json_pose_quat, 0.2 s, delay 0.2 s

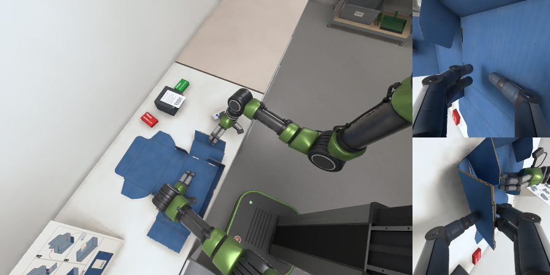R 477 -194 96, 28 73 -63, 3 65 76, 7, tips 0 -9 139, 12 17 143, -12 13 143. L 508 -4 31, -1 -75 -66, 3 66 -75, 25, tips 0 21 145, 12 -22 147, -12 -21 147. Base. Camera 323 132 903, 21 -37 -91, -90 -43 -4
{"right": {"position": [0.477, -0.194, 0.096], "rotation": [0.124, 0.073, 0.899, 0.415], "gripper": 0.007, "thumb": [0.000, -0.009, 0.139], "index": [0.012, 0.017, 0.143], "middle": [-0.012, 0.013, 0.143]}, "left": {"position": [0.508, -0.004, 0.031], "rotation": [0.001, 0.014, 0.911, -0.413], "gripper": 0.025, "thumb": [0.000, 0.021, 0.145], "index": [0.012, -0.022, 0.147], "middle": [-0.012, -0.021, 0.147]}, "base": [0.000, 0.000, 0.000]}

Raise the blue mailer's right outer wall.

{"right": {"position": [0.484, -0.195, 0.096], "rotation": [0.120, 0.070, 0.903, 0.406], "gripper": 0.008, "thumb": [0.000, -0.013, 0.144], "index": [0.012, 0.017, 0.145], "middle": [-0.012, 0.013, 0.145]}, "left": {"position": [0.503, -0.005, 0.019], "rotation": [-0.004, 0.012, 0.909, -0.417], "gripper": 0.056, "thumb": [0.000, 0.052, 0.148], "middle": [-0.012, -0.022, 0.147]}}
